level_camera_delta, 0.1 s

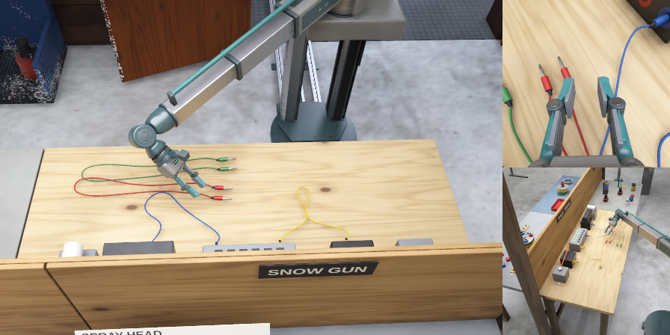R -139 1247 829, 68 65 -34, -43 -2 -90, 29. Base. Camera 1328, 2 81 59, 100 -2 0

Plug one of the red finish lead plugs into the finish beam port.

R489505525502481499500 B500500500
